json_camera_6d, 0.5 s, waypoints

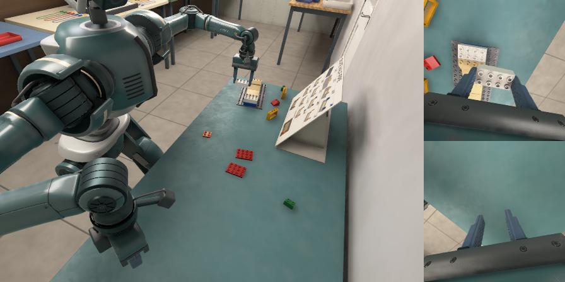R -161 218 468, -5 75 66, 61 54 -57, 39. L 145 -281 1123, -6 75 66, -95 -25 20, 63. Base. Camera 632, 5 -75 -66
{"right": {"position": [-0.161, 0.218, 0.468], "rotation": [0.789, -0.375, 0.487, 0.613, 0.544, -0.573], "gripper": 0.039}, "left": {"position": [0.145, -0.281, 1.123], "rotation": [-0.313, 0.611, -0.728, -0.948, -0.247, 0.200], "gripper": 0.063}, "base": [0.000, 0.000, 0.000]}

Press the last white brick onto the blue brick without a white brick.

{"right": {"position": [-0.161, 0.218, 0.468], "rotation": [0.789, -0.374, 0.487, 0.613, 0.544, -0.573], "gripper": 0.039}, "left": {"position": [0.245, -0.393, 1.263], "rotation": [-0.264, 0.627, -0.733, -0.963, -0.217, 0.161], "gripper": 0.054}, "base": [0.000, 0.000, 0.000]}
